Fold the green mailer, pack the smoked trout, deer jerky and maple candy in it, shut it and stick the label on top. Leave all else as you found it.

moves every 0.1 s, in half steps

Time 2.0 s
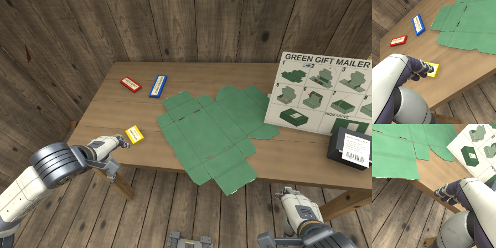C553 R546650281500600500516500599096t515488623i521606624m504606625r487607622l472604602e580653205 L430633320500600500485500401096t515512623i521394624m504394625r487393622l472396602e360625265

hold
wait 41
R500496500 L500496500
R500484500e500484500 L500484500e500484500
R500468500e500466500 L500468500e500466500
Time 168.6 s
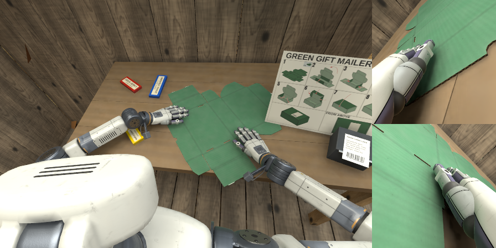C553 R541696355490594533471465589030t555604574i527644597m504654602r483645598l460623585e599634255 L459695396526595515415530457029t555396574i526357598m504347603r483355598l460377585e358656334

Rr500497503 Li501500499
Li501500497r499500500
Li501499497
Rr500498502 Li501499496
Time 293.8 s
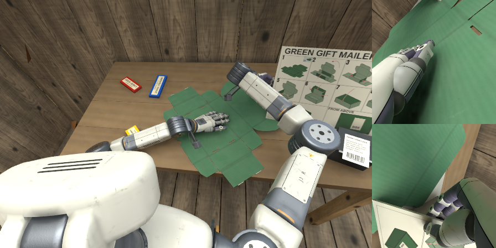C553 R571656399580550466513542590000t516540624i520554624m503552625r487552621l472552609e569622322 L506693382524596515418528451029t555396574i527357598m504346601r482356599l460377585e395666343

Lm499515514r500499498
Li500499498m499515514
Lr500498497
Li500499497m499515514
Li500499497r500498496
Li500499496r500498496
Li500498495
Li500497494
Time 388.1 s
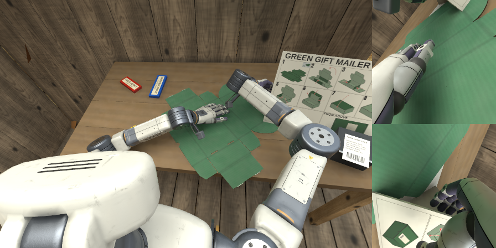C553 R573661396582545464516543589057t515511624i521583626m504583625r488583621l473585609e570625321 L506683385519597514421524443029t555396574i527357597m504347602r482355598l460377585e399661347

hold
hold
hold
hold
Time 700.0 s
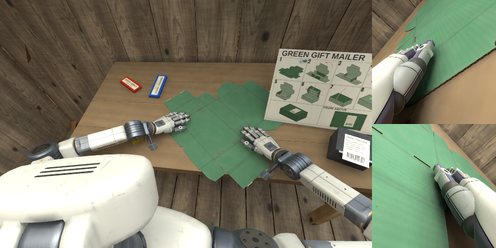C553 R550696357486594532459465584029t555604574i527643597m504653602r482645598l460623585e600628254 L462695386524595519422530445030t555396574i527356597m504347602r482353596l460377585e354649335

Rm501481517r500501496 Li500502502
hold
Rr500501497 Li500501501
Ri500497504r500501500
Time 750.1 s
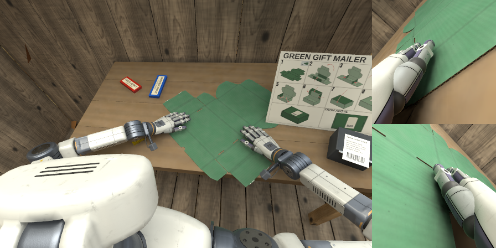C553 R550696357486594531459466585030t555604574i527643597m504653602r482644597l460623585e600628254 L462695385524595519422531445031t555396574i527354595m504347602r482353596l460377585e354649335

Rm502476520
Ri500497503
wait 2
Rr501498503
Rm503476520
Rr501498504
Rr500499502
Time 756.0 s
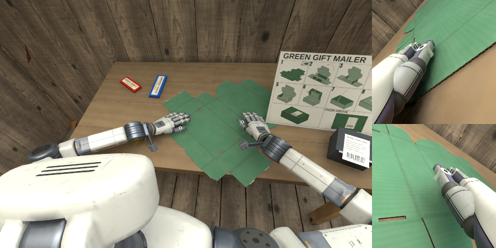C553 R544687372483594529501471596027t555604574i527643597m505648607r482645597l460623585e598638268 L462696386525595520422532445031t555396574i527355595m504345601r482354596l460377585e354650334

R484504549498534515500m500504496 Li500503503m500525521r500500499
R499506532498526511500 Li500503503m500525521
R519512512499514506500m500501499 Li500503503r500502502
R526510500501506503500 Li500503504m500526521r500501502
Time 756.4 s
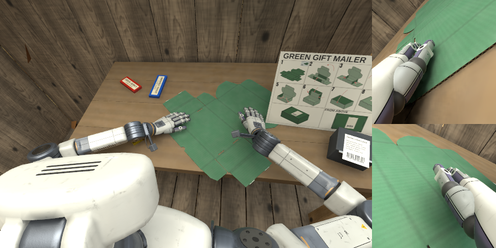C553 R543688379481593532524473593030t555604574i527643597m504654602r482645597l460623585e595644274 L462695386525595520423532446030t555396574i527356595m504346601r482354596l460377585e354650334

R520506498
R513504499 Lr500501501
R512504500 Lr500500499
R512504500 Lr500500499
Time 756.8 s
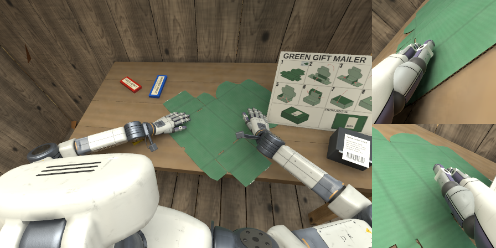C553 R546688378481593532525473593030t555604574i527643597m504653602r482645597l460623585e596643271 L462695386525595520423532446030t555396574i527356596m504347602r482355597l460377585e354650334

R513504501 Lr500501501
R513504501l501498502
R513504501 Lr500500501
R516504501l497499500 Lr500501501
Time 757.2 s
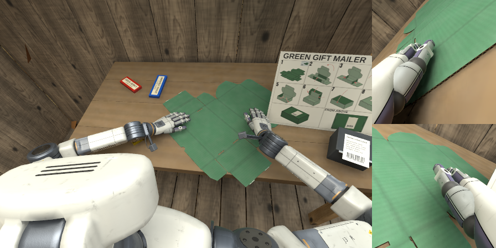C553 R548688378481593532524473593030t555604574i527643597m504653602r482645597l464621588e596641270 L462695386525595520423532446030t555396574i527356596m505347602r482355597l460377585e354650334

R519506500l496501498 Lr500501501
Rl495502497 Li500503504
Rl492503496
Rl491503496
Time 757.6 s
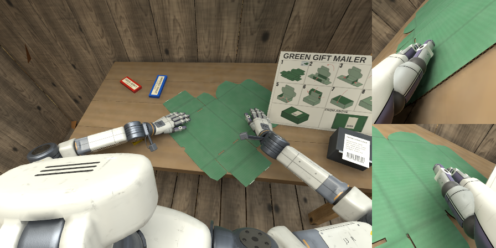C553 R548688378481593532523473593030t555604574i527643597m504653602r482645597l466621588e597641269 L462695386525595520423532446030t555396574i527356597m505347602r482355597l460377585e354650334

Rl490503495 Li500503503
Rl489503495 Li500502503
R515502502l489503495
R521502501499506502500
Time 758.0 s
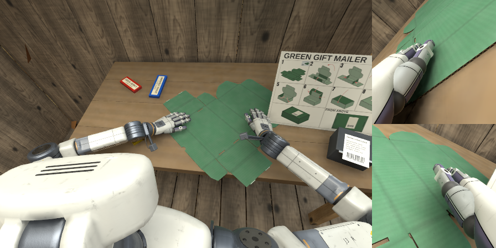C553 R549688377481593532523473594030t555604574i527643597m504653602r482645597l464623586e597641269 L462695386525595520422532446030t555396574i528356596m505346602r482355597l460377585e354650335

R525502502l490502495 Li499503503
R528502501 Lm498526521r500501502
R531502500l489503495 Li498503503
R532502499l488502496 L491532499487496513500
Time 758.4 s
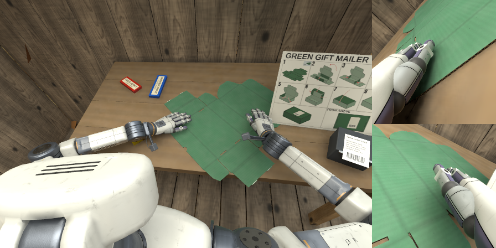C553 R550688377481593531522473594030t555604574i527643597m504653602r482645597l464623586e597640268 L463695386525595519422532446030t555396574i528356596m507346601r483354597l460377585e355649335

R533502500l488502495 Li498504504m496527522r500503503
R534504498l487502494 Li498504504m495527522r499504504
R534504498 Lr499503503
Rl484502494 Li497505505m494527522r499502502
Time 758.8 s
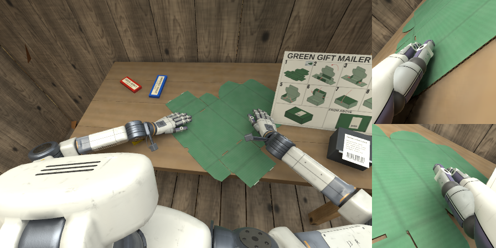C553 R553688376481593531521473594030t555604574i527643597m504653602r482645597l466622586e598638267 L463695385525595519421531447030t555396574i527356595m509346601r483354597l460377585e355649335

Rl483502494
R524502503l484502495 Lm492527522r499503503
Rl484502494 Lr499503503
Rl483502494 Li499504505m491528522
R513500506
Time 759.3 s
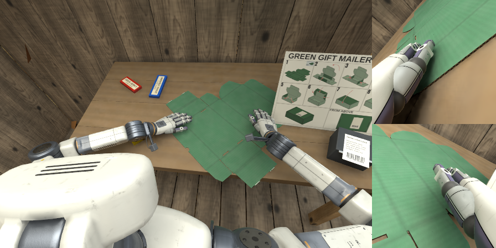C553 R553688376481593531520473594030t555604574i527643597m504653602r482645597l464622586e598638266 L463695385525595519421531448030t555396574i526356596m508346601r483355597l460377585e355649335

R500500512l482502493 Li499505506m490528522r499502503
R490498515l482502493 Lm490528522
R486496515l486502493 Lm489529522r499503503
R485496509500500500500l488502493 Lm489529522r499502502
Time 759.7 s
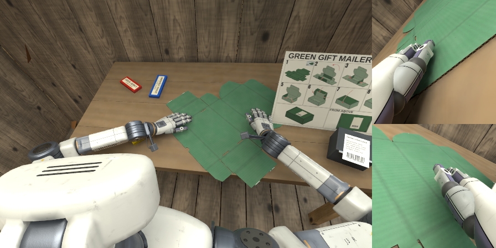C553 R549688378481593531523473594030t555604574i527643597m504653602r482645597l449623582e597641269 L463695385525595519421531448030t555396574i526356597m507346602r482355598l460377585e355649335

R486494500502490497500l493502493
R493494484501480494500l497502495 L485534505m489529522r500502502
R505496473501472491500l505501501 Li500505505
R513496468500468488500l511500504 Li501505505
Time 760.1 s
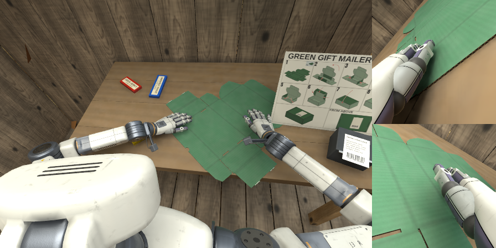C553 R549686373482594529506471596030t555604574i527643597m504653602r482645597l448624581e598637266 L463695385525595519421532448029t555396574i525357597m506347602r481356598l460377585e355649335

R515496469501468487500l511500504 Lm489529522
R513498468501468487500l508500501
R514498466501468487500l505501499 Lr501501502
R516496467501468487500 Li502505505m488529521
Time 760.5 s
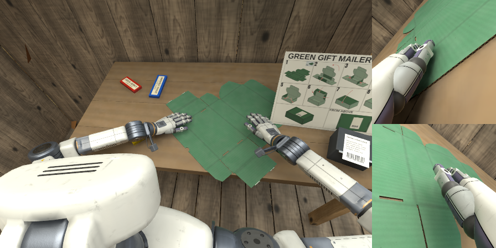C553 R552685365485595527481470594030t555604574i527643597m504653602r482645597l460622586e600630259 L463695385525595519421532448029t555396574i526357597m506347602r482355598l460377585e355649335

R516496467501466487500l501501499
R515498469500466488500l500502498 Li502505506r501501501
R515498469500468488500l500501498
R510498480501478491500l500502498 Lm487528521
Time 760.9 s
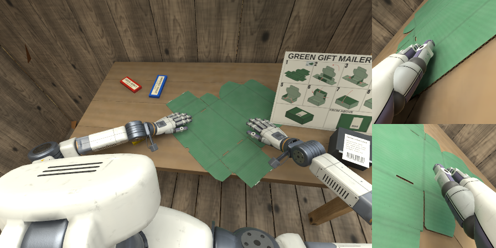C553 R556684358487596525458472586030t555604574i527643597m504653602r482645597l460623585e601624253 L463695385525595519421532448029t555396574i526357597m506347602r482355598l460377585e354649335

Rl500500499 Lr501501500
Rl500499501 Li502504504
Rl500499501 Lr501501501
Lr501502502
R498502503 Li503504505
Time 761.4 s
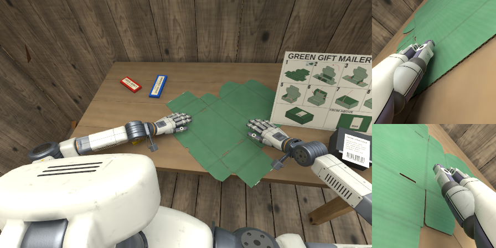C553 R556684358487596525456472585030t555604574i527643597m504653602r482645597l460623585e601624252 L463695385525595519421532448030t555396574i526357597m505347602r482355597l460377585e354649335

R498504503 Lm487529521
R498522503 L485530505i503504504r501502503
R500546504 L485526505i502507507
R500554504 L487526506i502506506
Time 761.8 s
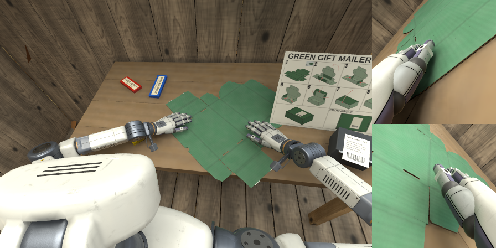C553 R556687358487596525456472585030t555604574i527643597m504653602r482645597l460623585e600625253 L463695385525595519421531448029t555396574i526357597m504347602r483356598l460377585e354649335

R500550504 Li503503503r501500501
R500544504 L485528505i503503503m488527520
R500542504 Li503503502
R496536507 L484530514m489526519r500500499e507488511
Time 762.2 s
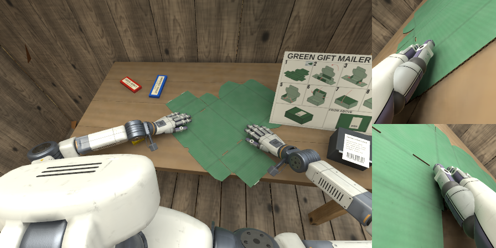C553 R556696358487595527456470585033t555604574i527646594m505657598r483647595l460623585e600627255 L463694385524595519421531447028t555396574i527358598m503348603r483356599l460377585e354648335

R490528513494502499500 L479530527488496511500i502502502r499500499e506482513
R482524522489504498500 L472530541m490526519r499499498e504478512
R476520527488504497500i500496505r500496505 L468532551487498509500m490525519e506478513
R479520527488504497500i500495506m499495507r500495506 L469530549486498510500i501502502m491524518r499498497
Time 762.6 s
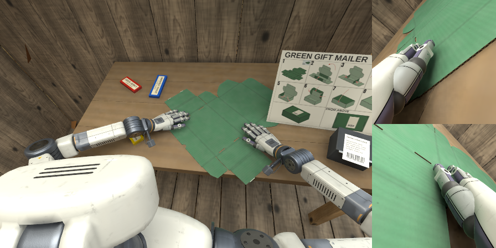C553 R553697361486595529458467585034t555604574i527647592m505658596r482648593l460623585e600630258 L461694389524595519420531449028t555396574i528358598m502348604r483357600l460377585e354644337

R482520522488504497500m499494507e496514533 L473530542i501501501r499498496
R489520514i499494507m499493508r500494507e498508522 L479530529488494511500r499498496
Ri499494507m499493509r500493507 Li500501501m491523518r499498495
Ri500494507m500493509r500493508
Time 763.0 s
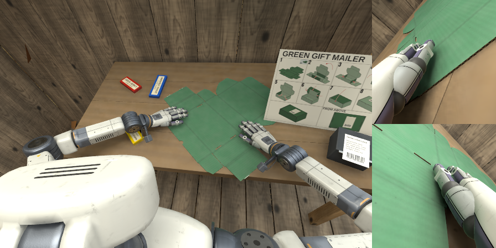C553 R550696364486594530459467585032t555604574i527646594m504657598r482647595l460623585e600631261 L458694394525595518418531451028t555396574i528358598m503348604r483356599l460377585e354642338

Ri500494507m500491510 Li499501501m491522517r499499498
R501524503i500493508m500493508 Li499501501r500500501
Rm500493508r500493507
Rm500492509 Li499501501m492522517
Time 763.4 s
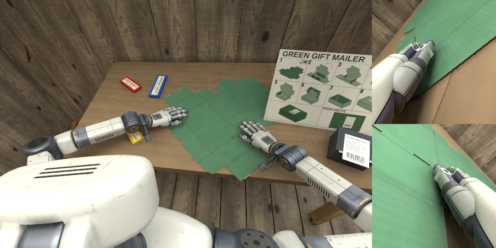C553 R549696364486594531459466585031t555604574i527644596m504655600r482646597l460623585e600631261 L458695395525595518418531451029t555396574i528357597m503347603r482355597l460377585e354642338

Ri500493507r500494507 Li498501502
Ri500493507m500492509r500493507
Rm500491509 Li498501501
Ri500494507
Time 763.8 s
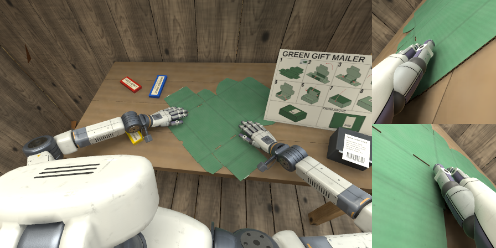C553 R549696364486594531460466585030t555604574i527643596m504655601r482645597l460623585e600631261 L458695395525595518418531451029t555396574i527357597m504347602r482355598l460377585e354642338

Ri500493507m500491509r501494507
Ri500494507m500491509r501493508 Lm492521518
Rr501494507
Rm500491509
Li498501502m492522518
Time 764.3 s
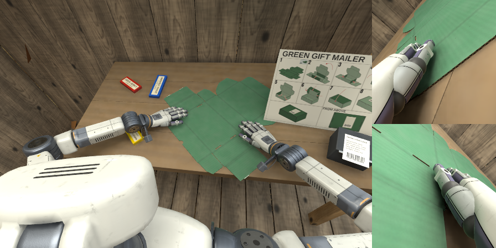C553 R549696364486594531460466585030t555604574i527643597m504654601r482645598l460623585e600631261 L458695395525595518418530451030t555396574i527356596m504347602r482355598l460377585e354642338

Ri500495506m500491510r501494506 Lm492521517
Rm500490510
Ri499493507m500490510
Ri500494506 Li499502502
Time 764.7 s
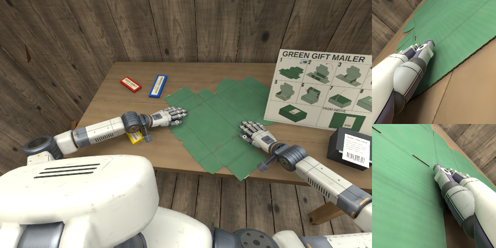C553 R549696364486594531460466585030t555604574i527643598m504654602r482644598l460623585e600631260 L458695395525595518418530451030t555396574i526356597m504347602r482355598l460377585e354642338

Ri499491508r501495505
Ri500494505 Li500501501
Ri500495505
Ri500495505
Rm500490510
Rr501496505
hold
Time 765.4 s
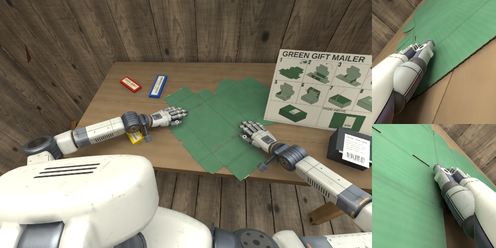C553 R549696364486594531460466585030t555604574i527643597m504654601r482645598l460623585e600631261 L458695395525595518418530451030t555396574i526356597m505347602r482355598l460377585e354642338

Rm500490511 Lm491521517
Rr500496504
Rm500489511
Rm500490511
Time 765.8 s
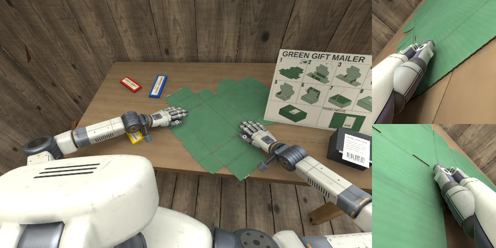C553 R549696364486594531460466585030t555604574i527643597m504654601r482645597l460623585e600631261 L458695395525595518418530451030t555396574i526356597m504347602r482355597l460377585e354642338

hold
Ri499494506 Li500502501
Rm500487512
Ri499494507m500486513
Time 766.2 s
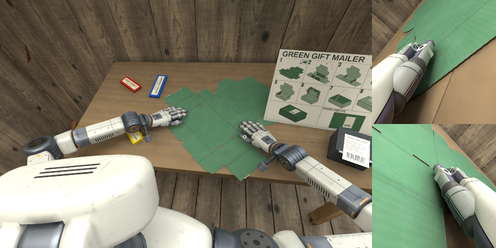C553 R549696364486594531460466585030t555604574i527643597m504654601r482645598l460623585e600631261 L458695395525595518418530451029t555396574i527357596m504347602r482355598l460377585e354642338

Rm500487512 Li500501501
Rm500489511 Li500500501
hold
Ri500495506 Li500501502
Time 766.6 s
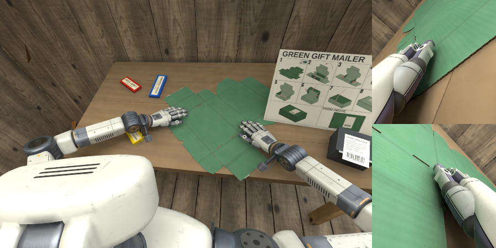C553 R549696364486594531460466585030t555604574i526643597m504654601r482645598l460623585e600631261 L458695395525595518418530451030t555396574i527356596m504347602r482355597l460377585e354642338

Rm501488511 Li500502502
hold
Ri500492508r501496504
Rm501488512 Li500502502
